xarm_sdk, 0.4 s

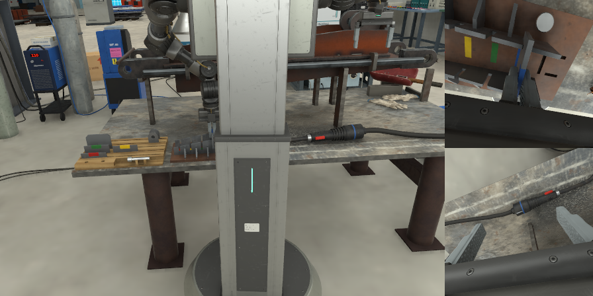R 356 -462 463, 0 0 -100, 0 100 0, 110. L 368 176 84, 0 0 -100, 13 -99 0, 6. Base. Camera -1046 3 678, 90 8 -42, 8 -100 -4
right.set_servo_cartesian([355.9, -461.5, 463.2, 180.0, 0.0, 180.0])
right.set_gripper_position(850)
left.set_servo_cartesian([368.4, 176.1, 83.7, 180.0, 0.2, 7.2])
left.set_gripper_position(45)
base.move(0.0, 0.0, 0.0)

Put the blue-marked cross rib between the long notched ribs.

right.set_servo_cartesian([355.6, -461.5, 463.3, 180.0, 0.0, 180.0])
left.set_servo_cartesian([367.9, 175.4, 74.1, 180.0, 0.2, 7.2])
left.set_gripper_position(2)
base.move(0.0, 0.1, 0.0)
